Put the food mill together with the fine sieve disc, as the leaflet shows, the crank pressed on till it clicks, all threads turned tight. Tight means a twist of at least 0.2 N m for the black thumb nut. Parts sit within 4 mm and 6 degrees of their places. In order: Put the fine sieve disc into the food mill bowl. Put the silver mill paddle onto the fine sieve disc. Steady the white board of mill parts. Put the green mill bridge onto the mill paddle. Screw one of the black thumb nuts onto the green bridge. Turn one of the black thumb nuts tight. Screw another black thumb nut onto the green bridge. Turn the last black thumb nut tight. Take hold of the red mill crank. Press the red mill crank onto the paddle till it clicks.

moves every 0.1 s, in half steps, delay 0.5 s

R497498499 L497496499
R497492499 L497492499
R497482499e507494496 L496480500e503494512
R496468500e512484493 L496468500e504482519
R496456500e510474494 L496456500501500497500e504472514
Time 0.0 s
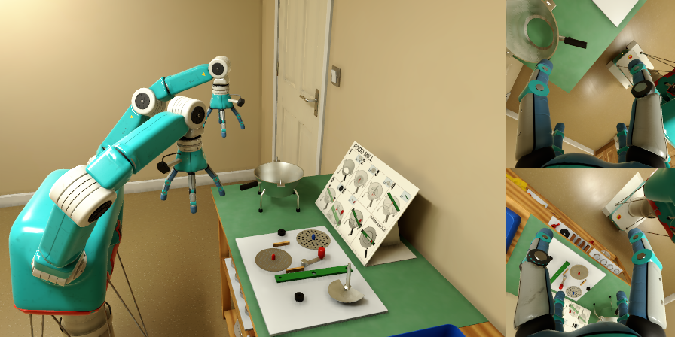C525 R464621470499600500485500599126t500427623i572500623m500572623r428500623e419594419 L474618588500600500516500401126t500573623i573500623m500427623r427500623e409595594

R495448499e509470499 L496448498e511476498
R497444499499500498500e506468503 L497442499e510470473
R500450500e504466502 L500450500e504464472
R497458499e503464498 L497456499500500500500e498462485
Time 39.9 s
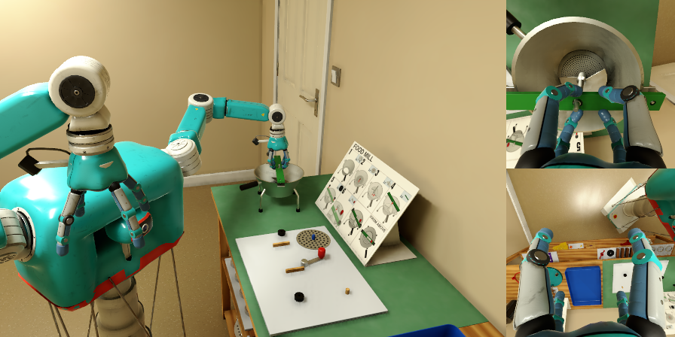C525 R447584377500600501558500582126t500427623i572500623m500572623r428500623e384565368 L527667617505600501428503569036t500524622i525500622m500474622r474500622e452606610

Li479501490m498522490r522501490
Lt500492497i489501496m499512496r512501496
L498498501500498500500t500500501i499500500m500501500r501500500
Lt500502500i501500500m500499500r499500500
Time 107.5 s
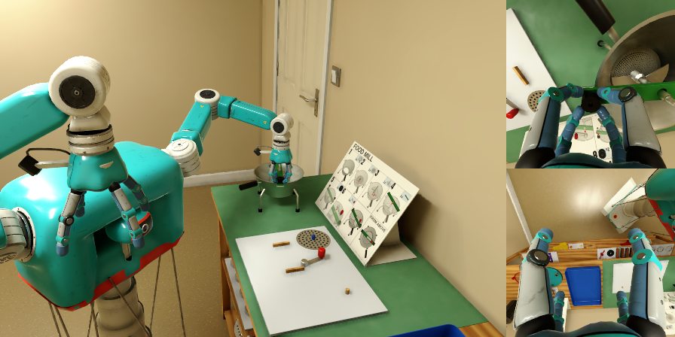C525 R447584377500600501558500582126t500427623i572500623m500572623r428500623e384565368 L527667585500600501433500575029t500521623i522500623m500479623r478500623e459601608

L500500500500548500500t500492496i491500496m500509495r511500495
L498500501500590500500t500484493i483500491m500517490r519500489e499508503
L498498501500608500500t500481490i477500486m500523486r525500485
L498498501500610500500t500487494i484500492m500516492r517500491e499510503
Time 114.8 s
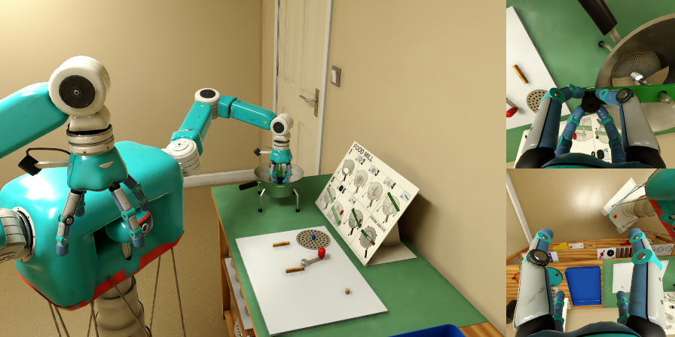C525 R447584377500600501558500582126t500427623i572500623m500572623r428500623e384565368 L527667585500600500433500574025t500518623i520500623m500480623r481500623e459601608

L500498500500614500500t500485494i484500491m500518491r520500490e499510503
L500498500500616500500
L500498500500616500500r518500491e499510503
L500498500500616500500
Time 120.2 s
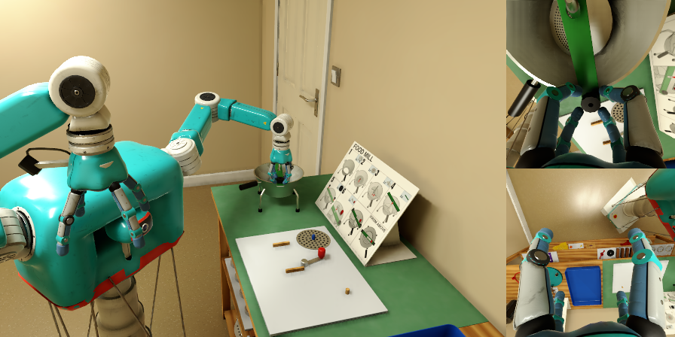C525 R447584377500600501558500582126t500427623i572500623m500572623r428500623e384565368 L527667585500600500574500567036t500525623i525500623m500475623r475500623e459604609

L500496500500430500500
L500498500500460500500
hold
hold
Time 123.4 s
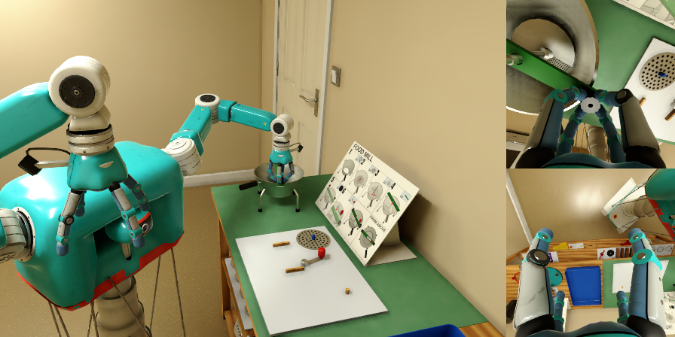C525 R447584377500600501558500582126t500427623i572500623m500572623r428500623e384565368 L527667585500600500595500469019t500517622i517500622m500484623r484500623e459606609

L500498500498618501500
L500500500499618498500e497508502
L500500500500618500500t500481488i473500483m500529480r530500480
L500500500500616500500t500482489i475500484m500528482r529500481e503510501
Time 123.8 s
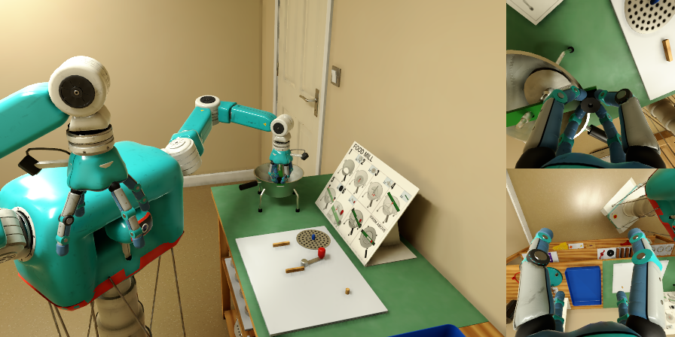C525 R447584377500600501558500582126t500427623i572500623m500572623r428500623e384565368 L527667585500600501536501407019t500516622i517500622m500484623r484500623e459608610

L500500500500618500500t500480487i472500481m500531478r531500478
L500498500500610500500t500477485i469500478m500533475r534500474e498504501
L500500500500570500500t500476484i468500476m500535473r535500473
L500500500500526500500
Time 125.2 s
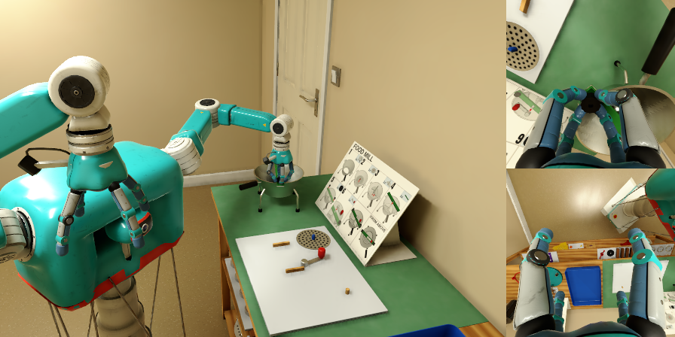C525 R447584377500600501558500582126t500427623i572500623m500572623r428500623e384565368 L527667585500600501400500492021t500517622i517500622m500483623r483500623e459610610

L504454475500496500500m500491500r491500500e517502497
L513464435500492500500i504500501
L520482396500490500500
L522496376500490500500
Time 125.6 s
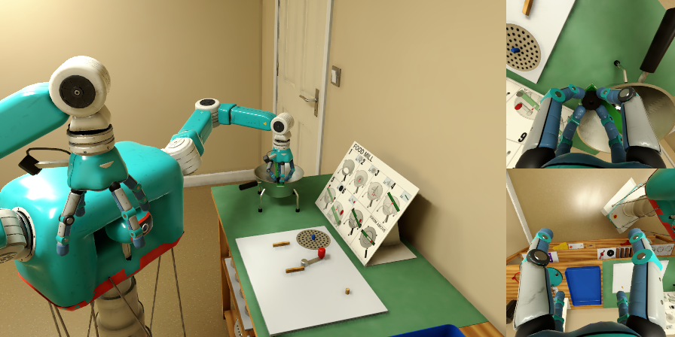C525 R447584377500600501558500582126t500427623i572500623m500572623r428500623e384565368 L527665585500600501400500493029t500521623i521500622m500479623r479500624e459610610

L524504370500488500500i501500500
L523514373498486501500
L521524374497486499500
L522534376499486498500
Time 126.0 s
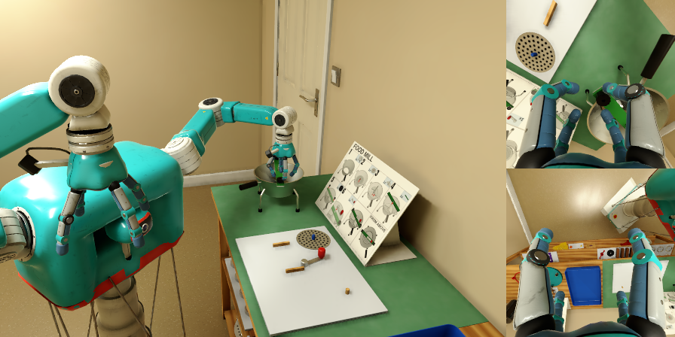C525 R447584378500600500558500582126t500427623i572500623m500572623r428500623e384565368 L529657574500600501401500489049t500531623i531500623m500469623r468500623e463609609

L523542377499486498500
L522550383497486499500e587486410
L520560391497486499500e577492406
L518576411499486498500
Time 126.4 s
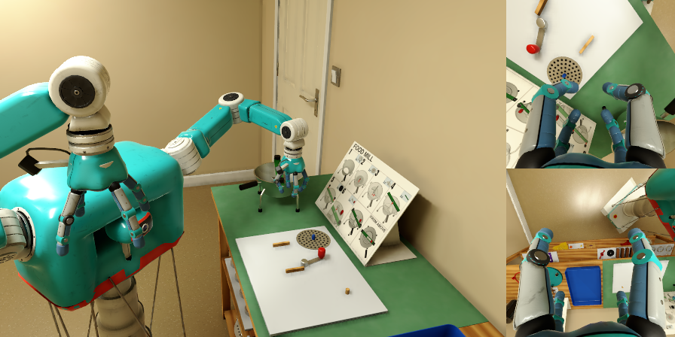C525 R447584377500600501558500582126t500427623i572500623m500572623r428500623e384565368 L535660546499600501402500479049t500532623i532500623m500469623r468500624e483602600

L515588434499488498500
L509578460
L503558485499496498500
L499532498
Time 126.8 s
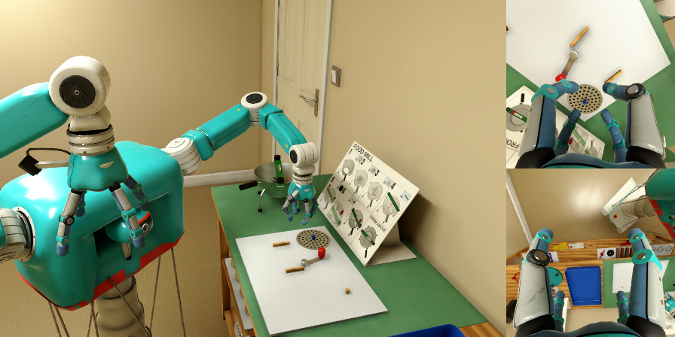C525 R447584377500600501558500582126t500427623i572500623m500572623r428500623e384565368 L540671519499600500405499469049t500532623i532500623m500469623r468500624e503598583

L498514501
L500504500
hold
hold
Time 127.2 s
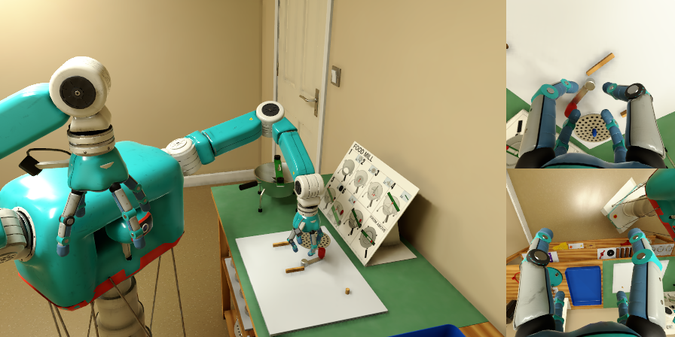C525 R447584377500600501558500582126t500427623i572500623m500572623r428500623e384565368 L542689506500600500407500462049t500532623i532500623m500469623r468500624e515602566

hold
hold
L498510504500494500500t500496501i495500500m500505500r506500500
L499524505501490502500
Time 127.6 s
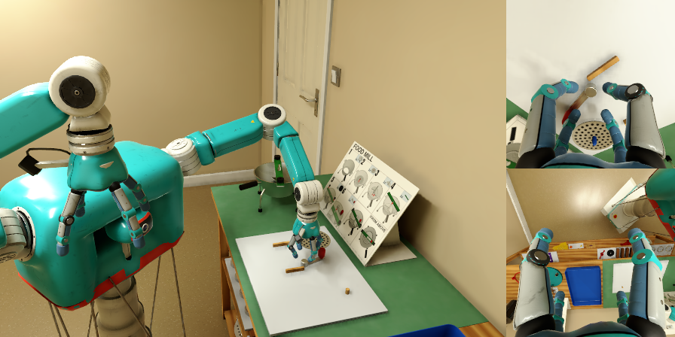C525 R447584377500600501558500582126t500427623i572500623m500572623r428500623e384565368 L542692505500600500408500461049t500532623i532500623m500469623r468500624e517604564

L499530503t500496500i495500500m500505500r506500500
L498526501500498500500t500494500i495500500m500506500r506500500
L498518501t500494500i495500500m500506500r506500500
L498512501t500495500i495500500m500506500r506500500
Lt500494500i495500500m500506500r506500500
Lt500494500i495500500m500506500r506500500
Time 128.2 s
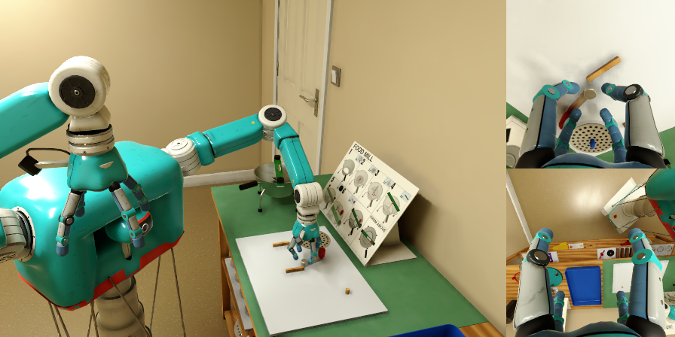C525 R447584377500600501558500582126t500427623i572500623m500572623r428500623e384565368 L542695506500600500409500458044t500529623i529500623m500471623r472500624e517605564

Lt500494500i495500500m500506500r506500500
Lt500494500i495500500m500506500r507500500
Lt500494500i494500500m500506500r507500500
Lt500499499i494500500m500501499r502500499
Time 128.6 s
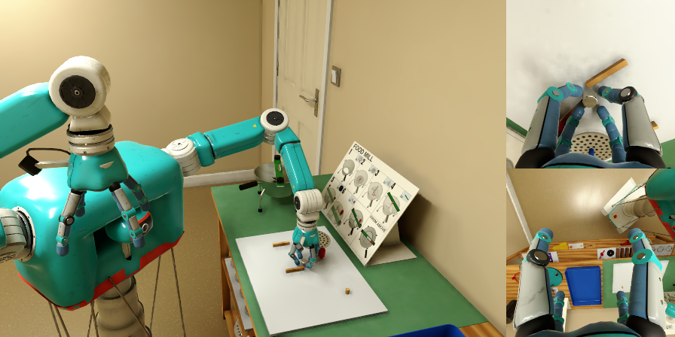C525 R447584377500600501558500582126t500427623i572500623m500572623r428500623e384565368 L542700506500600500410500457031t500523623i524500623m500478623r478500624e518607562

Lt500494496i492500496m500510495r510500495
Lt500484491i480500488m500523486r523500486
L500496500t500481489i475500483m500527483r527500482
L500484500i476500485e497488502
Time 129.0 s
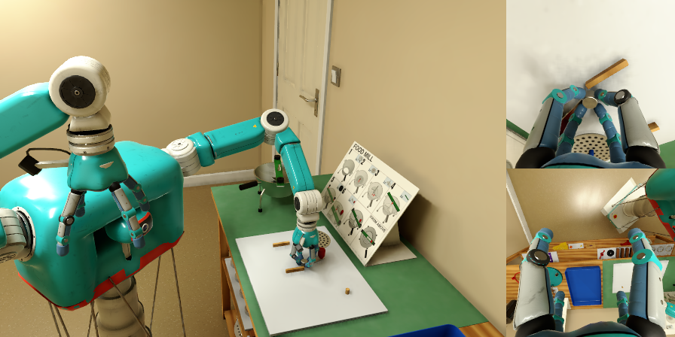C525 R447584377500600501558500582126t500427623i572500623m500572623r428500623e384565368 L542701506500600500410500457020t500516624i518500623m500483624r484500624e518607562

L499468503500496500500r525500483e492480507
L496450509500482500500
L496438516500466500500r525500484
L497434530500446500500
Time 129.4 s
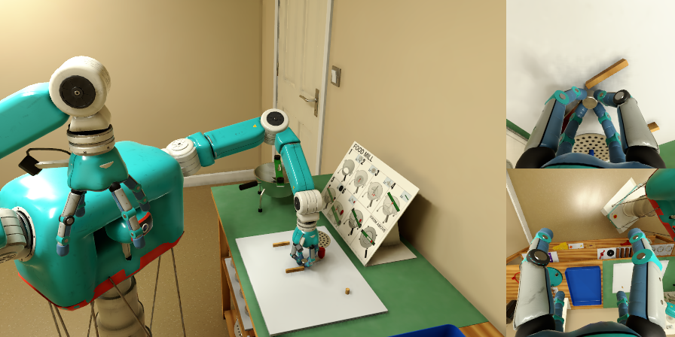C525 R447584377500600501558500582126t500427623i572500623m500572623r428500623e384565368 L542701506500600500410500457017t500515623i516500623m500485623r486500624e518607562

L494438541500430500500
L492446546500422500500
L492452549500420500500
L491454556500420500500
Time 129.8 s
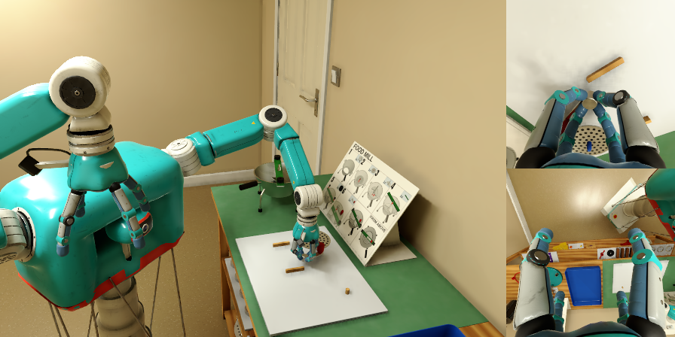C525 R447584377500600501558500582126t500427623i572500623m500572623r428500623e384565368 L542694507500600500412500452015t500514623i516500623m500485623r487500623e517604564

L491452563500422500500
L488450574500422500500
L488446583500422500500
L488448586500422500500
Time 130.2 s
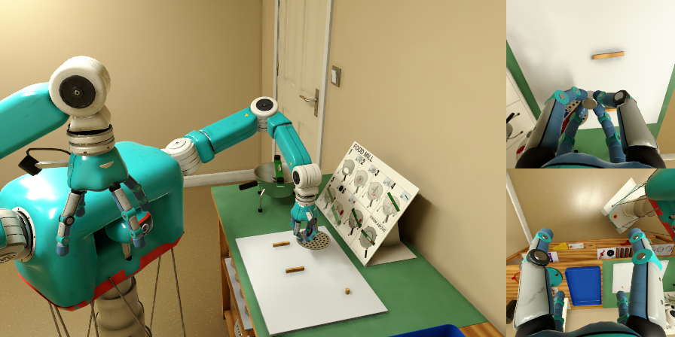C525 R447584377500600501558500582126t500427623i572500623m500572623r428500623e384565368 L541681515500600500446500416015t500514623i516500623m500485623r487500623e510600575

L488450583501422502500t500482490i475500484m500527483r526500483
L488450583501422502500t500483491i477500485m500526484r525500484e442516543
L489452580502422499500t500482490i475500484m500527483r526500483e446524538
L489458573502420499500t500480487i472500481m500530479r529500479
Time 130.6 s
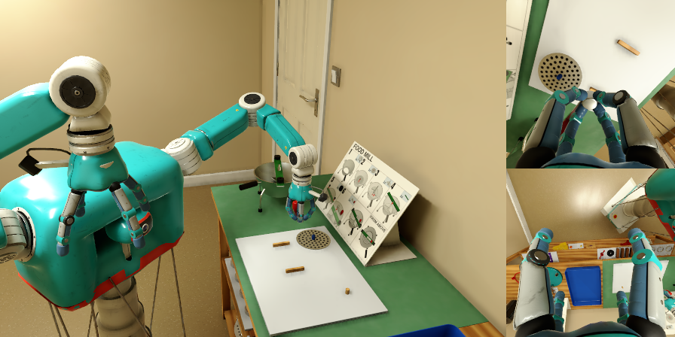C525 R447584377500600501558500582126t500427623i572500623m500572623r428500623e384565368 L539671529500600499503499400015t500514623i516500623m500485623r487500623e499599587

L490462566501420502500t500481489i474500483m500528481r528500481
L492468553501422502500t500482489i475500484m500527482r526500482
L494474545500422500500t500480488i472500481m500530479r529500479
L494480545500420500500t500483490i475500484m500527483r526500483e477510511
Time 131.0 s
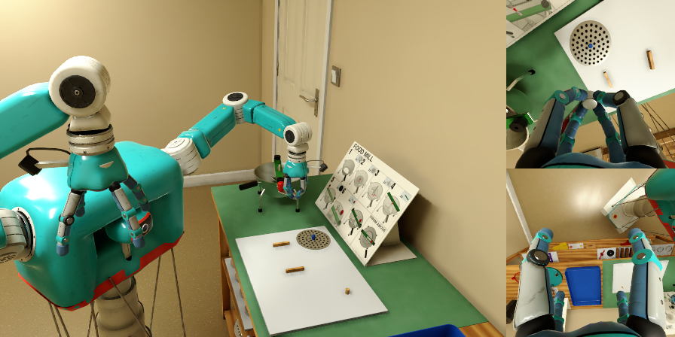C525 R447584377500600501557500582126t500427623i572500623m500572623r428500623e384565368 L537660548500600499560499420015t500514623i516500623m500485623r487500623e485602599

L493482551501420502500t500480488i472500481m500530479r529500479
L491486563501420502500t500478486i470500478m500533476r532500476
L491490575500422500500t500477485i469500477m500534475r533500475
L489492588500422500500t500480487i472499480m500531478r530499478
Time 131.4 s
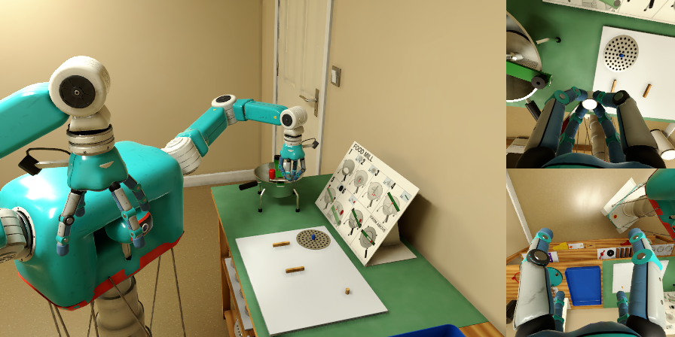C525 R447584377500600501558500582126t500427623i572500623m500572623r428500623e384565368 L535652562501600500595499468015t500514623i515500623m500485623r487500623e476605604

L485494597500422500500t500484491i477499486m500525484r525499484
L485496601502422499500i477499486r525499484
L487498598503424501500i477499486r525499484
L489504585501424502500i477499486r525499484
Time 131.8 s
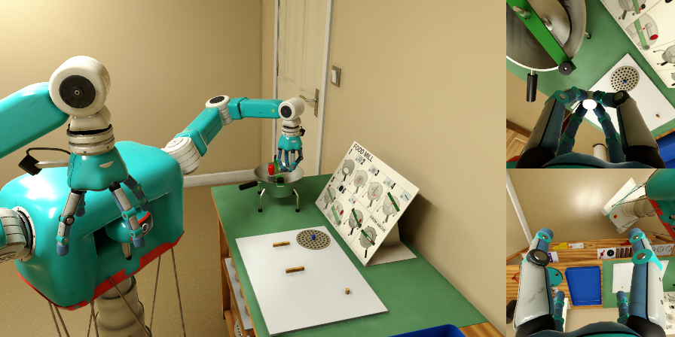C525 R447584377500600501558500582126t500427623i572500623m500572623r428500623e384565368 L533649574500600500596500529015t500513623i515500622m500485623r487500623e470607607

L490510571500426500500e485500502
L494518545500444500500e489506502
L497524523502464499500
L498520508
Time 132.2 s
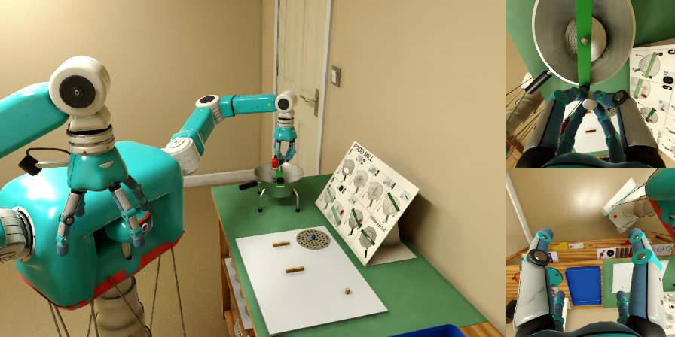C525 R447584377500600501558500582126t500427623i572500623m500572623r428500623e384565368 L531648595501600500562499578015t500514623i515500622m500485623r487500623e460607609

L498512501500496500500
hold
hold
hold
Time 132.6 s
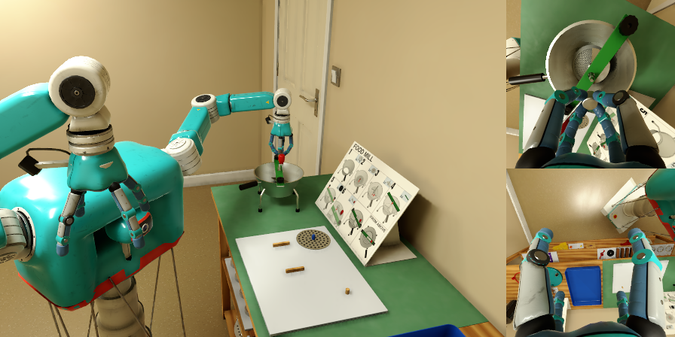C525 R447584377500600501558500582126t500427623i572500623m500572623r428500623e384565368 L529650610500600500515500599015t500514623i515500622m500485623r487500623e457606610

hold
hold
L497508506496508500500
L493516511491514501500
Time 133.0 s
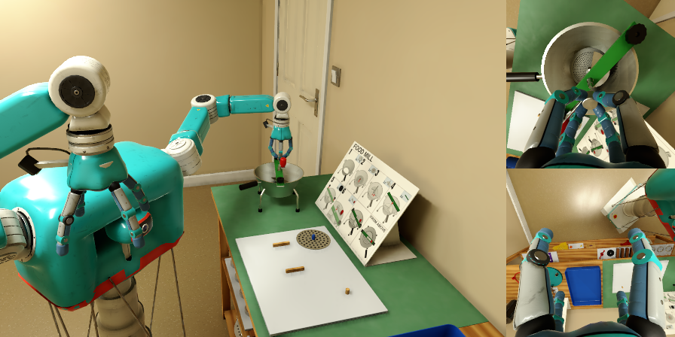C525 R447584377500600501558500582126t500427623i572500623m500572623r428500623e384565368 L528654611500600501507499600015t500514623i515500622m500485623r487500623e456607610

L493518508493512500500
L496518505495510499500
L500514500
L502508499
L502504496
L501504497
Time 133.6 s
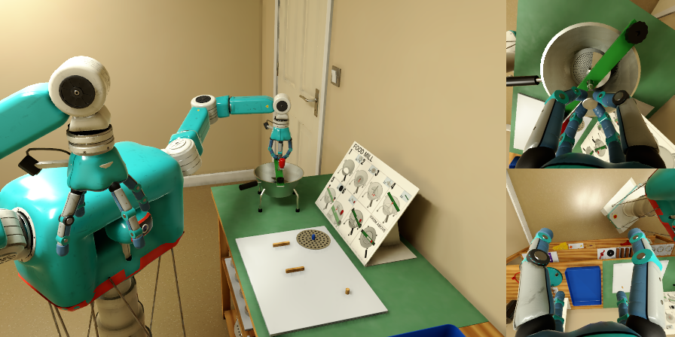C525 R447584377500600501558500582126t500427623i572500623m500572623r428500623e384565368 L528656612499600498512502599015t500514623i515500622m500485623r487500623e456607610

L498504501
L497504502
hold
hold
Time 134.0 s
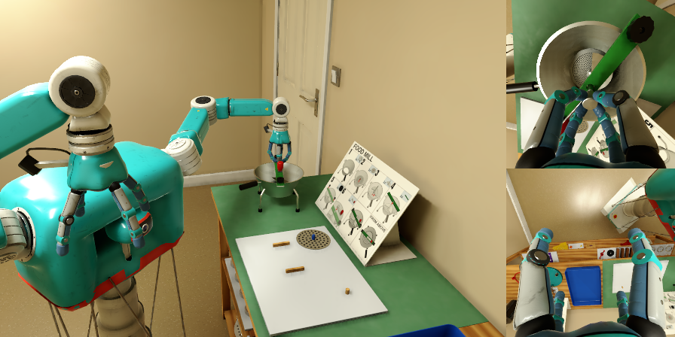C525 R447584377500600501558500582126t500427623i572500623m500572623r428500623e384565368 L528659612500600495517505598015t500514623i515500622m500485623r487500623e455608610

hold
hold
hold
L498504501
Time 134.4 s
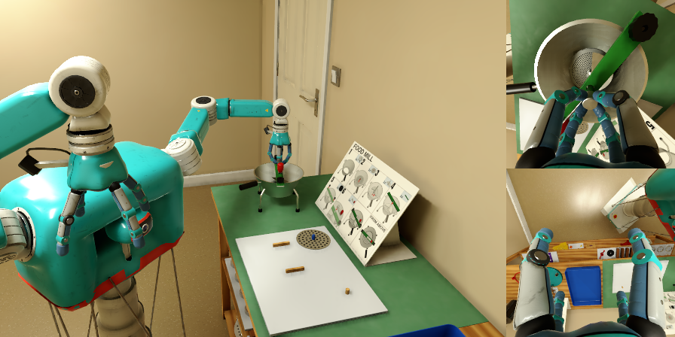C525 R447584377500600501558500582126t500427623i572500623m500572623r428500623e384565368 L528661612500600495517504598015t500514623i515500622m500485623r487500623e455608610

L498510501t500478485i470499478m499533476r532499475
L500514500t500477484i468499476m499534474r534499473e501510502
L500514500t500476484i468499476m499534474r534499473
L498518501t500475483i466499473m499536472r535499471
L499524503t500472479i463499468m499539466r538499465
L499528503t500470475i461500463m500541461r540500460
L499530503t500469474i460500461m500542459r541500458
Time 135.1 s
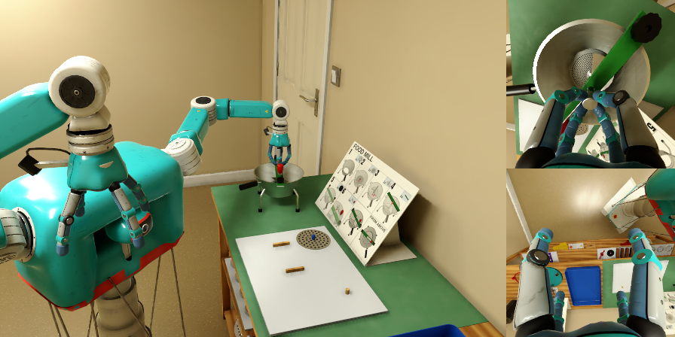C525 R447584377500600501558500582126t500427623i572500623m500572623r428500623e384565368 L528662612500600495517504599015t500514623i515500622m500485623r487500623e455608610

L499530503
Li460500462m500541461
hold
hold
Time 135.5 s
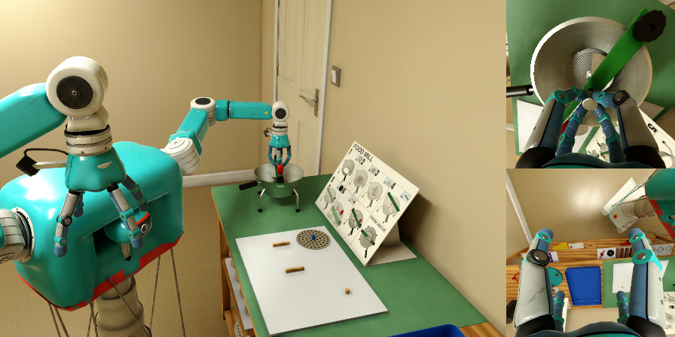C525 R446584377500600501558499582126t500427623i572500623m500572623r428500623e384565368 L528663612501600495517505598014t500513622i515500622m500486622r488500623e455609610

L499520503499502503500
L499512503
L498500501501504502500
L498490501
L498484501500504500500
L500484500t500473480i464500470m500538468r537500467
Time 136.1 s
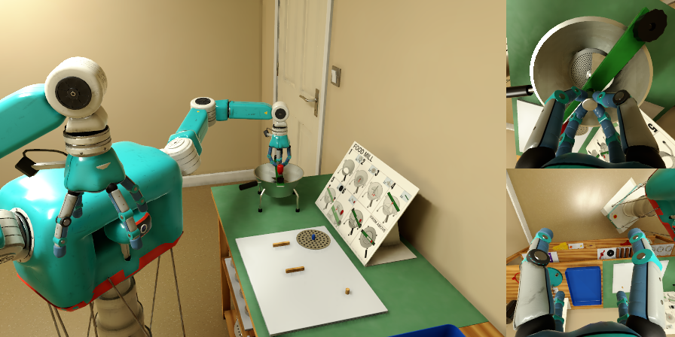C525 R446584377500600501558499582126t500427623i572500623m500572623r428500623e384565368 L528663612501600495517505598013t500513622i515500622m500486622r488500622e455609610

Lt500477485i468500477m500534475r533500474
L500496500
Li468500476
hold
